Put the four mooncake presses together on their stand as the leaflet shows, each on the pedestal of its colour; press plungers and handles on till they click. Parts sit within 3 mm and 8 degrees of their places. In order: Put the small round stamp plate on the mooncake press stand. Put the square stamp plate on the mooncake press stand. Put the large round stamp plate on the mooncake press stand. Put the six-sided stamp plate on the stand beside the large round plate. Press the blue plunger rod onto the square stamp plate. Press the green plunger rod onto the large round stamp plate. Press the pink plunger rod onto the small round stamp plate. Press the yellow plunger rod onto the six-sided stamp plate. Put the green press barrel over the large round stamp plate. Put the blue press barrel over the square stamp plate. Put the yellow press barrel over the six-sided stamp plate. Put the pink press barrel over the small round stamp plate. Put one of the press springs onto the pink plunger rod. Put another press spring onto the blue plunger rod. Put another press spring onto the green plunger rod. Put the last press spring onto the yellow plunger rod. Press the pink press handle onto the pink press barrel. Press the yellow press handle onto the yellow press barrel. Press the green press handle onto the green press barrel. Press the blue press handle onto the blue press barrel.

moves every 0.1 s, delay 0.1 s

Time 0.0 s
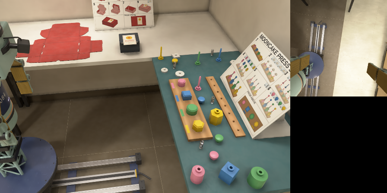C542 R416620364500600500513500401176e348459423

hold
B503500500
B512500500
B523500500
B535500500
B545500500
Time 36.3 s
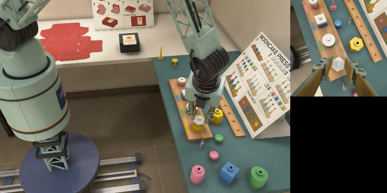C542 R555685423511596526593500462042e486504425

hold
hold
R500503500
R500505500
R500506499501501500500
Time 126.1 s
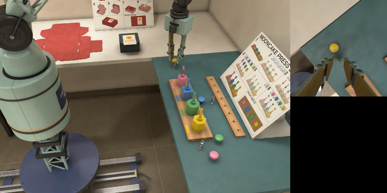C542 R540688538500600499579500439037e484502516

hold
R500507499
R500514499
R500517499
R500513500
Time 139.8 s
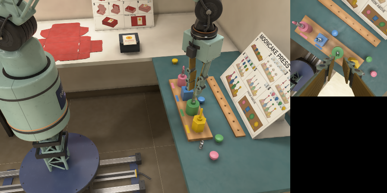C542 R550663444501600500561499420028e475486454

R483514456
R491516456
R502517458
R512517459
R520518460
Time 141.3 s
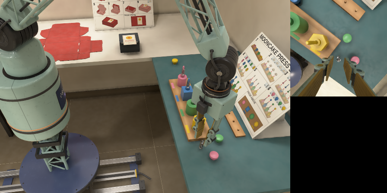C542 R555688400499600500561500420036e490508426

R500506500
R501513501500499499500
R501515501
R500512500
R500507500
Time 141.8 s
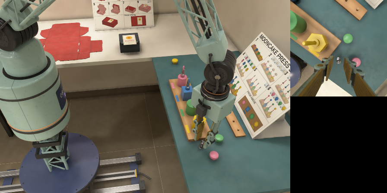C542 R555692401500600500561500421036e491511425

hold
hold
R500499500500500500472
hold
hold
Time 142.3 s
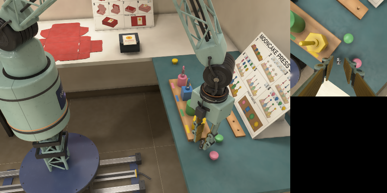C542 R555694401500600500561500421036e492512425

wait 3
R500500500500500500494
hold
hold
R500494500
R500487500
R500476502
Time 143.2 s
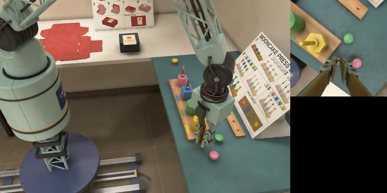C542 R555693401501600500561500421014e492511425

R500469505
R499464510
R500463514
R500462519
R500462524
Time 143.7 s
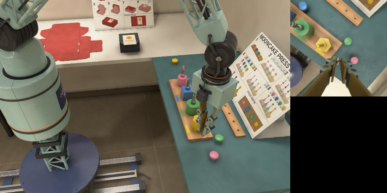C542 R555676405502600499561499421014e484500431

R500463528
R501466528
R501474526
R500483522
R501496515
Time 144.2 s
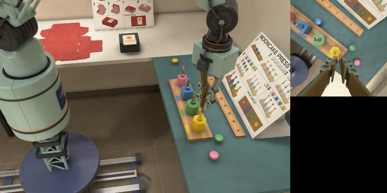C542 R555658419501600499561498421014e475488442

R500504508
R501507502
hold
hold
R500499500
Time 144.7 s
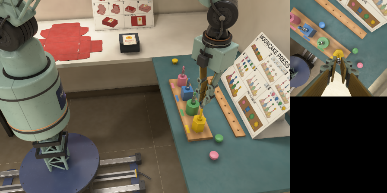C542 R555658423500600500561500421014e475488444

R500500500
R500505500
R500510500
R500514500500501500500
R500516501
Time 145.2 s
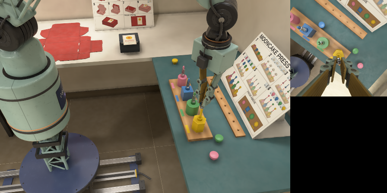C542 R555660423500600500561500421014e476489444

R500519501
R500521500
R500519500
R500515500
R499511500
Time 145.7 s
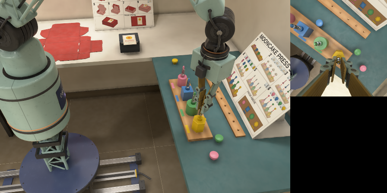C542 R555670423500600500561500420014e482495442

R499508500
R500504500
hold
hold
R500500500500500500514
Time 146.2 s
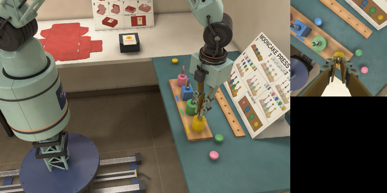C542 R555673423500600500561500420014e484496442

hold
hold
hold
hold
hold
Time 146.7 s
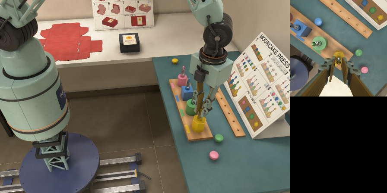C542 R555673423500600500561500420027e483496442

R501499500
R501493500
R500485499
R500475498
R501471495
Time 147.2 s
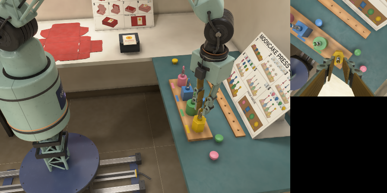C542 R555669423501600500561500420028e482495442

R503478488
R505489479500500501524
R509504470
R510515464
R511525460
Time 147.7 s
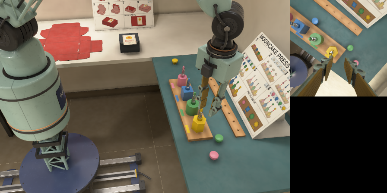C542 R557661414500600500561500421040e479492439

R511531459
R511535461
R510537464
R507537473
R505535481
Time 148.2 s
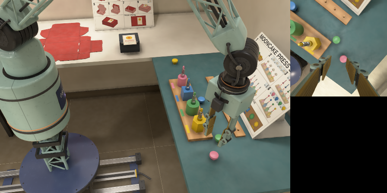C542 R564680392499600501561502420052e489508424

R503528490
R502519495
R500509499
hold
hold
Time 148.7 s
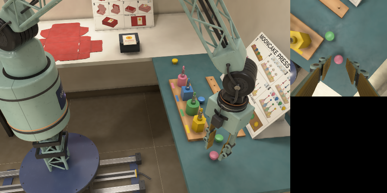C542 R565691388500600500561501420052e494517419

hold
R500504500
R500509500
R500514500
R500516501
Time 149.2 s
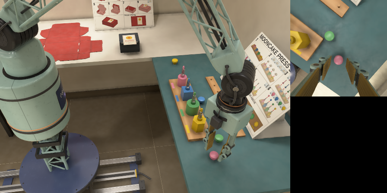C542 R565693388500600500561500420052e494518419

R500514500
R500509500
R500504500
hold
hold
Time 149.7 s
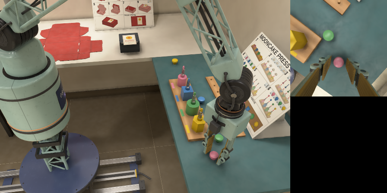C542 R565698388500600500561500420052e497522418

R500500500500500500471
hold
hold
hold
hold
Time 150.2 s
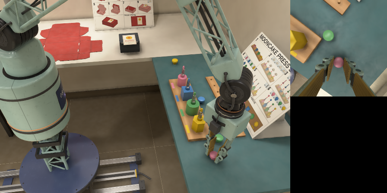C542 R565698388500600500561500420032e497522418

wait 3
R500493500
R499484502
R495473507
R491468513
R484468522
